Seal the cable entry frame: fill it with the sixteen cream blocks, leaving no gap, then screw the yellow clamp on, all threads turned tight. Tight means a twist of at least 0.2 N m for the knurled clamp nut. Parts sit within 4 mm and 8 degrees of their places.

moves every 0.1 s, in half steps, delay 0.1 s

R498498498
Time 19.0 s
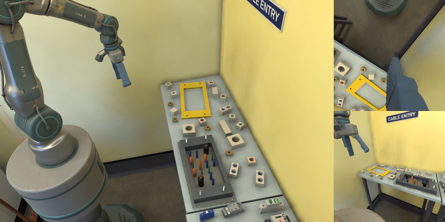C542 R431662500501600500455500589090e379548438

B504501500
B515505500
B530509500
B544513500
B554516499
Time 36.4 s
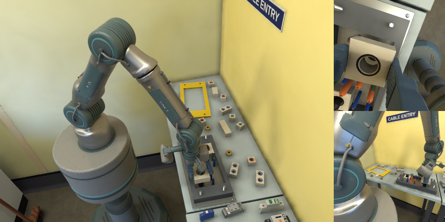C542 R504721404501600500401501486061e452581428

hold
R498510500
R496522501498500500500
R496526501
R498518500
R498512500
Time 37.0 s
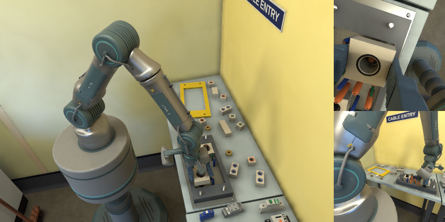C542 R504726403500600499401500486061e455583427

R498506500500500498510
R496502501500500498507
R494498501
hold
R496498501
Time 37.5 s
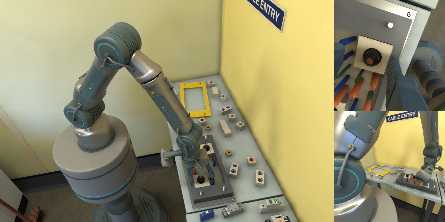C542 R504727403501600499401501486068e456584426

hold
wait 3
R498486500
R500478500
R512470500500502500500
R530470498500506500474
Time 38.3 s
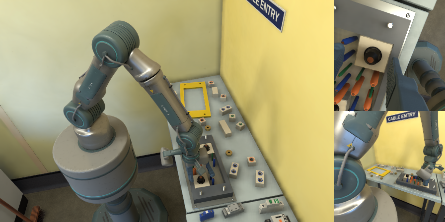C542 R505724403501600499401501487068e454582427

R562478496500510500500
R586490495500514500500
R602496495500518500500
R606498495500522500500
R606498493502524498500
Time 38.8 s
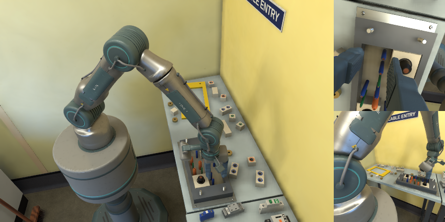C542 R527721402500600499400500500042e464590428

R604498493502524498500
R604496493500522498500
R606498495500522498500
R604506495500520498500
R594516494500518498500
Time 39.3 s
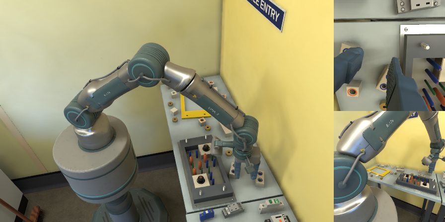C542 R554721400499600500402499520042e478606426

R570528495499512496500
R544532498
R520522499
R506506499500500498500
R498496500
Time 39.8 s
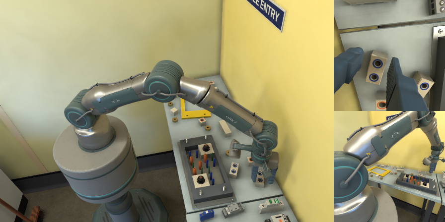C542 R566727400500600500403500526042e485618426

hold
hold
hold
R498518500
R498536500
R496540501500498500500
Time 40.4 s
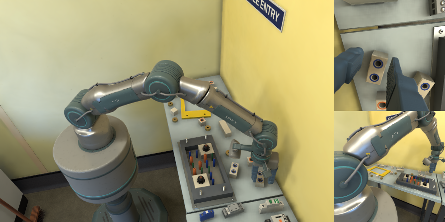C542 R566730400501600500403501526042e486620425

R498526500
R500512500
R502504498
R502500500
hold
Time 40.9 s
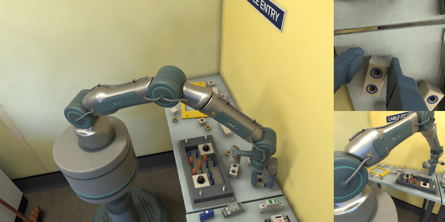C542 R566735400501600500403501525042e487623425

hold
R496496501500500500460
R496496501500500500460
R498496500500500500460
R498496500
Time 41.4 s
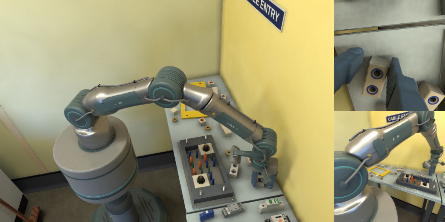C542 R566736399501600500403501525030e488623425

R498496500500500500470
R496496501
R496492501
R496472501
R496444501
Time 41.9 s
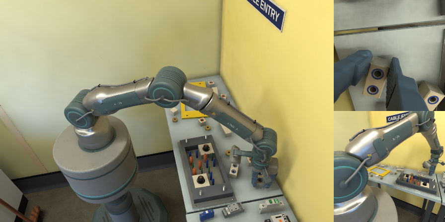C542 R566734399500600500403500525029e487622425

R482418500500494500500
R462408501500486500500
R428428501500478500500
R399460501500474502500
R383486501500470502500
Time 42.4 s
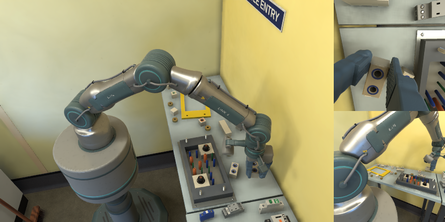C542 R553717399501600500401501511029e476603426

R381494501500470502500
R381498501500470502500
R385500500501474504500
R403506500501482504500
R428512501500490502500
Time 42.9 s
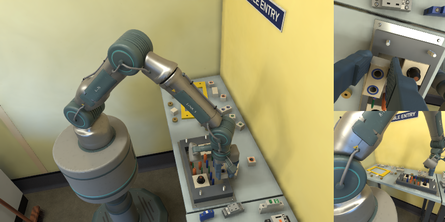C542 R525718399500600500401500488029e462588426

R460510501
hold
hold
hold
R498514500
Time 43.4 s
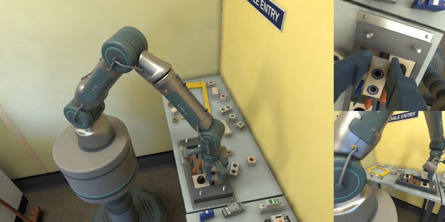C542 R521719399499600500401499486029e460587426

R498532500
R498540500
R498532500
R496524501
R496520501
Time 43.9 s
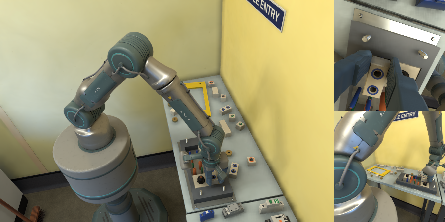C542 R521728399499600500401499486029e464592424

R498514500
R498510500500500500510
R496504501500500500508
R494500501
R494496501
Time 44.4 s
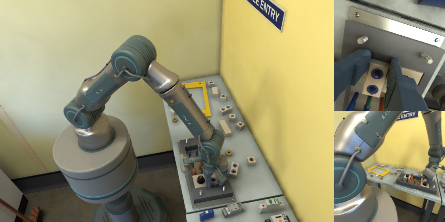C542 R520731398499600500401499486039e466593423

hold
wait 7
R496496502
hold
hold
hold
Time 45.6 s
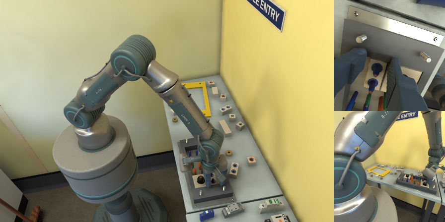C542 R520731399499600500401499486038e465593423

R498474500
R500452502
R509446511500504500500
R523460525500512500504
R542478541500524500500
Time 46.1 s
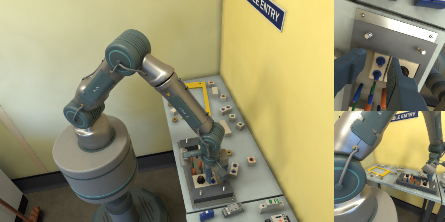C542 R522722401499600500401499490038e463589426

R555488553500534498500
R560496559500538498500
R560498559500538498500
R558506557500538498500
R558512557500536498500
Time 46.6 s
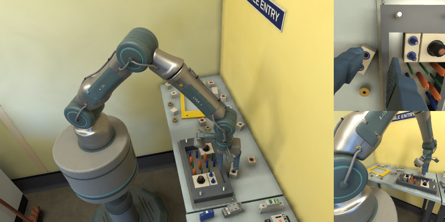C542 R538721415500600499402500522042e470593434

R546526547502528498500
R533532534502518498500
R514524516
hold
R498496500500500498500
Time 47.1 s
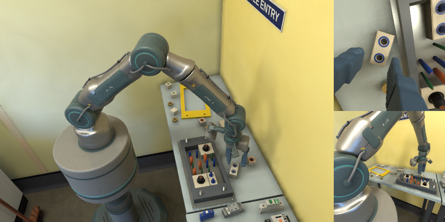C542 R545727423500600500407500536042e476599437

hold
hold
R498518502
R496538502
R496540502
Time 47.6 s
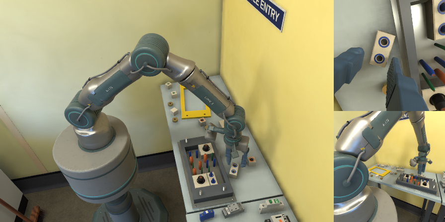C542 R545731423501600500407501536042e477601437

R498526500
R500512500
R502506498500500500460
hold
R500498500
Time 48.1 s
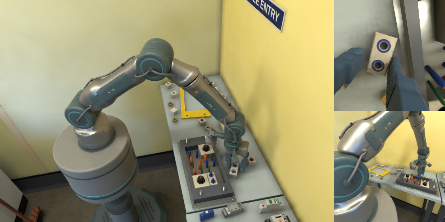C542 R546736423501600500407501536030e480604437

hold
R498492500
R498470500
R496446502500502500500
R489422507500516500500
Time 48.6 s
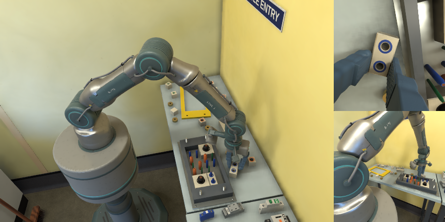C542 R546731423501600500407501536030e477601437

R476416515500534500500
R449432531500554500500
R423458546500570502500
R408480554502580502500
R406490556502582502500
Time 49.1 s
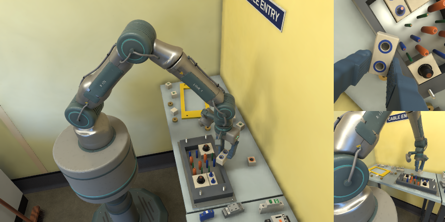C542 R532717431501600500436501577030e464587442

R406498556502580502500
R406502556502572502500
R419506549502552502500
R438510536502532502500
R466508518
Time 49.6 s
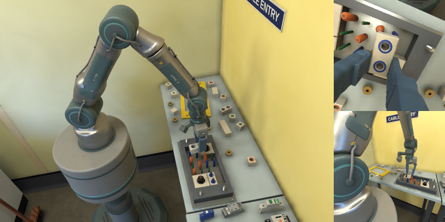C542 R512719443501600501484499599030e454579448

R487502508500504500500
hold
hold
R496516501498502500500
R498534500
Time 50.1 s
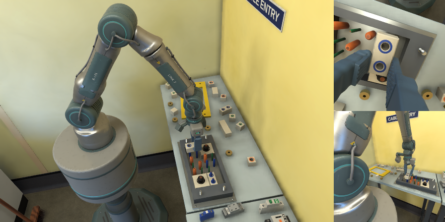C542 R510720444501600501486499599030e455579448

R498540500498502500500
R498534500
R496526501
R496520501
R496514501
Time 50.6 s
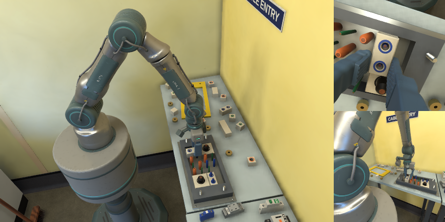C542 R510729444501600500487500599030e461583448

R496510502500500500510
R497506504500500500508
R497500504
hold
hold
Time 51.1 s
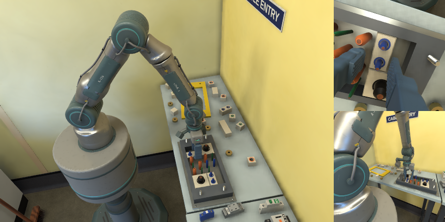C542 R510731445501600500487500599038e462584448

hold
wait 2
R496474502
R499452504
R506446513
R516460528500496500500
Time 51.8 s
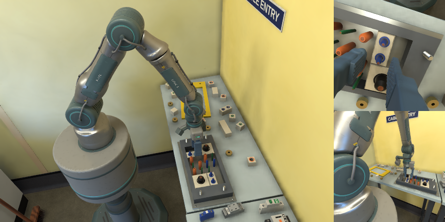C542 R510725445501600500487500599038e459582449

R531478555500494500500
R544490577500492500500
R552496590500490500500
R554496592500488500500
R554498592500486500500
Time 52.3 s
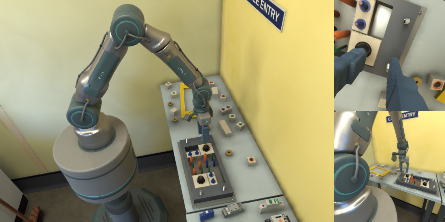C542 R522721464500600499480501598038e461584459

R554498592502486498500
R554498594502486498500
R554496594502486500500
R554496594502486500500
R554498592502486500500
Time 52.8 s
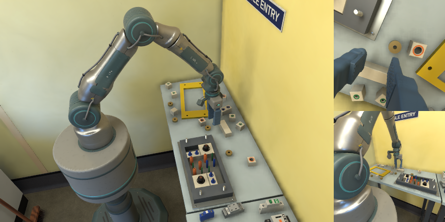C542 R536721488500600500468500595038e468592471

R554498592502488498500
R554500592502488498500
R552506590502490498500
R549516583502490500500
R536526564
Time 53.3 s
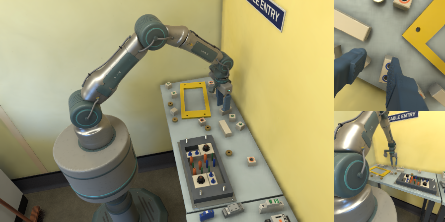C542 R550722512500600500458500591038e476605483

R523532541
R510522519
hold
R498498498500498498500
hold
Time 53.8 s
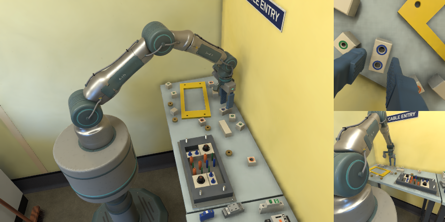C542 R553727517500600500457500590038e479611487

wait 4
R498498498
hold
hold
R498496498
hold
R498508498
R498528498
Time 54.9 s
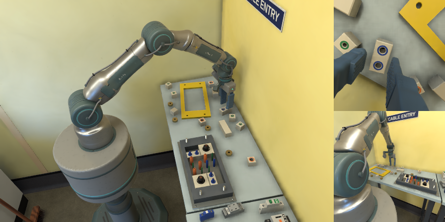C542 R553728517501600500456500590038e479611487

R498540500
R498532500
R498520498
R499508496
R499502496
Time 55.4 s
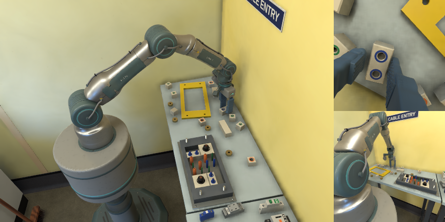C542 R554735517501600500456500590038e481615488

hold
R498498498500500500462
hold
hold
hold
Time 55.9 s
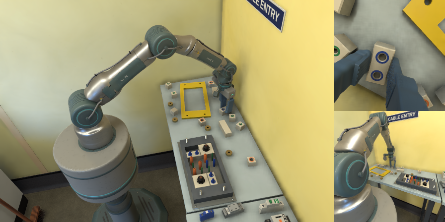C542 R554735516501600500456500590030e482616487

R498494500
R498472500
R498446498
R492420487500502500500
R486412468500506500500
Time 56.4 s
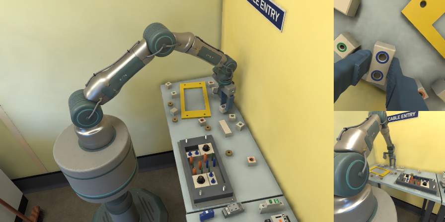C542 R553727516501600500457500590030e479610486

R478428438500508500500
R467458412500510500500
R463484396500510502500
R460494392500512502500
R460498390500512502500
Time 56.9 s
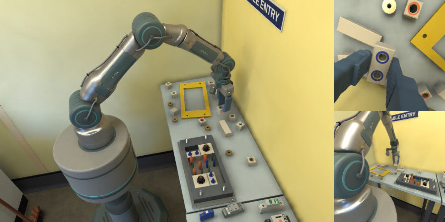C542 R546717494501600501465499594030e472596473

R458496392500512500500
R458496392500512500500
R458496392498514500500
R460498392498514500500
R460498394498512500500
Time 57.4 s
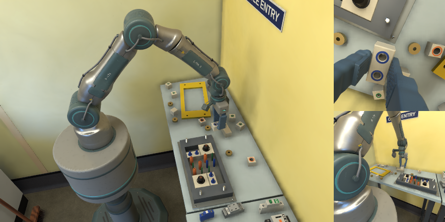C542 R537717469501600502475499597030e467589462

R460498394500512500500
R458496394500512500500
R459498396498510500500
R461500400498508500500
R469506417
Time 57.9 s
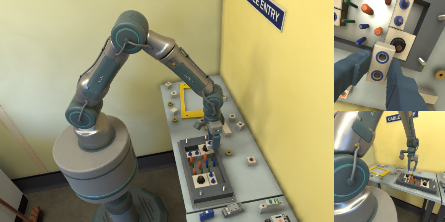C542 R527717439501600502485498599030e461584445

R476512439
R486508468
hold
hold
hold
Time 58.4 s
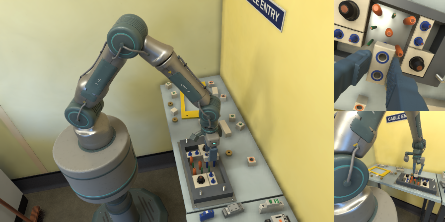C542 R524719430501600501486499599030e461584441

R498498500
R498498500500502500500
R496508501
R496526501498500500500
R496534501
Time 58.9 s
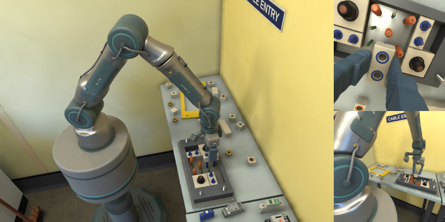C542 R524722430501600501486499599030e463585441

R498524500
R496508502498500500510
R497500504500500498508
hold
R496496502500500500500
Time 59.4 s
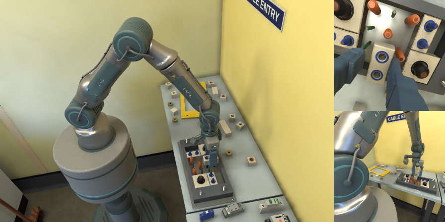C542 R524726430501600501486500599038e465587441

R498496500
hold
hold
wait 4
R496498502
hold
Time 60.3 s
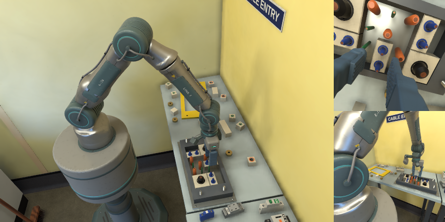C542 R524725430501600500486500599038e465587441

hold
hold
R510482501500502500500
R527468503500502500504
R559470503500504500500
R583486504500508500500
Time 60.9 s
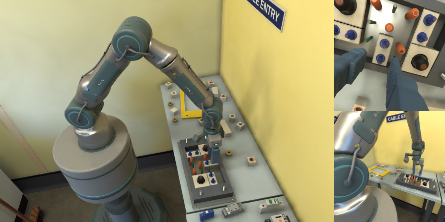C542 R530721431501600500488500599042e465588442

R601496503500510500500
R605500505500510498500
R601504503500510498500
R593514502500508498500
R571526503500506498500
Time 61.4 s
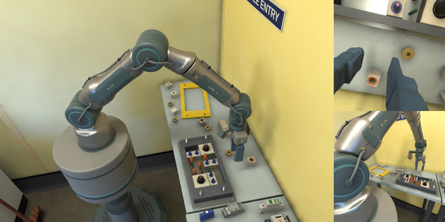C542 R556722432500600500496500600042e479602442

R547534502
R520522501
R504506501
hold
hold
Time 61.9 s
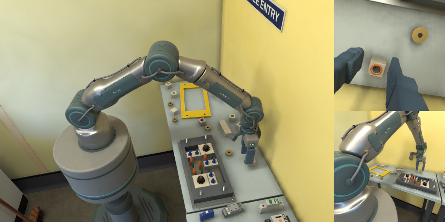C542 R562727432501600500498500600042e484609442

R498518500
R498538500
R496540501
R498526500
R498512498
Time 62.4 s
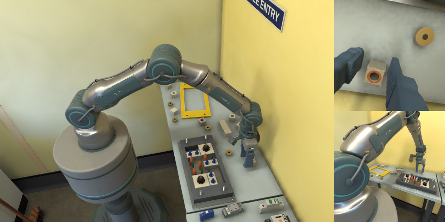C542 R562734432501600500497500600042e486613442

R498506496
R498500496
hold
R496496501500500500460
R496496501500500500460
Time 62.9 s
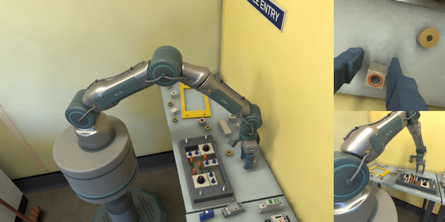C542 R562736431501600500497500600041e487614441

R496496501500500500460
hold
R498492500
R498474500
R496448501
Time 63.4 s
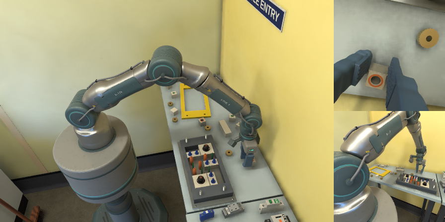C542 R562734431501600500497500600029e486613441

R486422502
R470410504500498500500
R436428504500496500500
R408458506500494500500
R390482508500494502500
